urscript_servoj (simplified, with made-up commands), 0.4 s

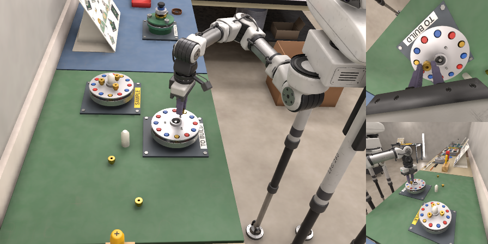R joints 72 98 -76 125 104 -97 -99, 616 -55 963, 0 0 -100, 44 90 0, 22. Torso joints 598. Base. Camera 743 895 1729, -11 -75 -65, -99 7 8
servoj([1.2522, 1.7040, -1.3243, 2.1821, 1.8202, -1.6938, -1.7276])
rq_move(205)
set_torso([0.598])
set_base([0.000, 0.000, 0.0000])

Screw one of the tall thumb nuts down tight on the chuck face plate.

servoj([1.2517, 1.6978, -1.3330, 2.1875, 1.8110, -1.6893, -1.7230])
rq_move(255)
set_base([0.000, 0.000, -0.0001])
